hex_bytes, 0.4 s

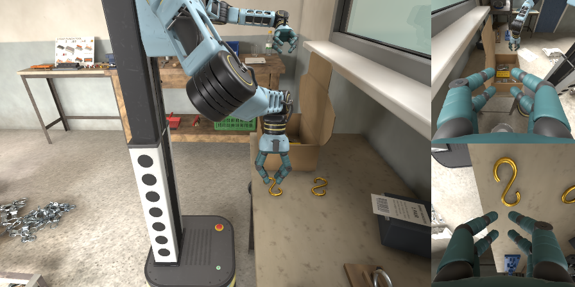R 151 454 597, -3 97 -26, 100 0 -10, 15, tips 19 -16 131, 19 16 131, -19 16 131, -19 -16 131. L 297 173 1145, -7 42 -90, -100 0 8, 25, tips 18 21 132, 19 -21 131, -19 -20 131, -19 21 131. Base. Camera 1327, -2 49 87, 100 4 0

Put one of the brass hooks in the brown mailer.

87D80F9CB800800800DB6800800800800800800800800800800800800800800800800800800C68800800800800800800800800800800800800800800800
